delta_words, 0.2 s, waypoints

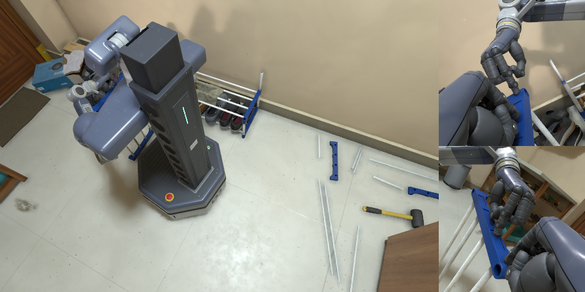R -567 1003 1010, -32 89 -33, -73 -45 -51, 0, tips 21 44 80, 16 54 126, 6 44 74, -10 40 67, -22 38 60. L -605 1004 940, 23 88 41, -29 46 -84, 0, tips 21 -44 81, 17 -53 126, 7 -43 74, -10 -40 66, -23 -39 60. Base. Camera 1586, -5 88 48, 100 5 0

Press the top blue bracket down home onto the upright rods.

R left 1 down 18 tipright 1t500500500i502490497r500500500l500500500 L right 2 down 25 near 1 tipnear 2t500500501i502515494m500500500r500500501l500500500 B500500500
